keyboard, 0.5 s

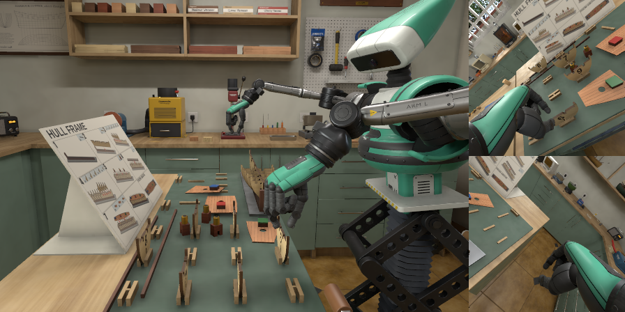R 5 162 1412, 0 100 0, -98 0 -21, 5, tips 15 33 124, 16 61 125, 6 43 74, -10 40 66, -22 39 60. L 96 241 578, 0 100 0, 100 0 5, 4, tips 15 -33 124, 15 -61 126, 6 -44 74, -10 -40 66, -21 -39 59. Base. Camera 335, 0 19 98, 100 -1 0

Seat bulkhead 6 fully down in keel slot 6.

L> d1 f20 x1
